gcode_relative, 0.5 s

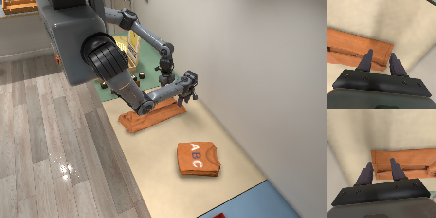R 525 -92 894, -4 10 -99, -99 -14 3, 50. L 504 58 895, 5 -9 -99, 100 7 5, 48. Base. Camera -150 -871 1861, 40 58 -71, 85 -52 5

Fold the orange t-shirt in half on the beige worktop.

T1 G91 G1 X19.7 Y10.2 Z-28.6 A-1.3 B4.2 C-5.8 S49.6
T2 G91 G1 X33.3 Y-12.9 Z-31.9 A0.1 B7.7 C-2.5 S48.4
